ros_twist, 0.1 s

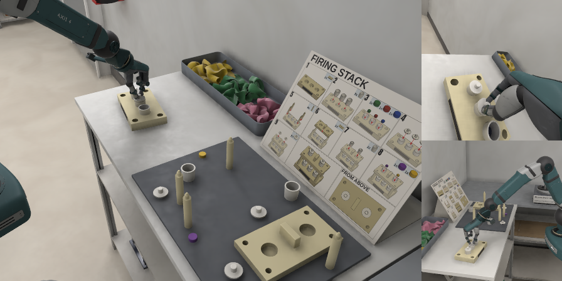R 611 53 68, 0 0 -100, 100 7 0, 3, tips 15 32 124, 16 55 125, 6 45 63. Base. Camera -92 -845 688, 62 52 -59, 65 -76 0

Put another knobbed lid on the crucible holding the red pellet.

twist: {linear: {x: 0.000, y: 0.000, z: 0.000}, angular: {x: 0.00, y: 0.00, z: 0.00}}
gripper: {position: 0.000}
thumb: {thumb_x: 0.000, thumb_y: 0.000, thumb_z: 0.000}
index: {index_x: 0.000, index_y: 0.000, index_z: 0.000}
middle: {middle_x: 0.000, middle_y: 0.000, middle_z: 0.000}
cmd_vel: {linear: {x: 0.000, y: 0.000}, angular: {z: 0.00}}
